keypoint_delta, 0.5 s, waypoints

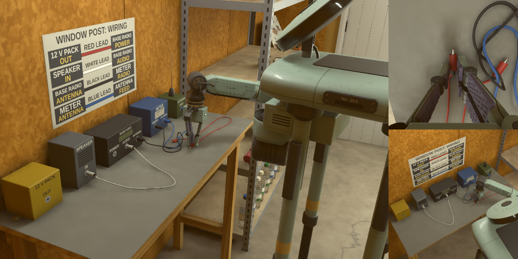R 15 662 1439, -3 100 -6, -92 0 39, 11. Base. Camera 1531, 1 39 92, 100 -3 0

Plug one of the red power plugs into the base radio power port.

R503449490473502515495499510 B500500500
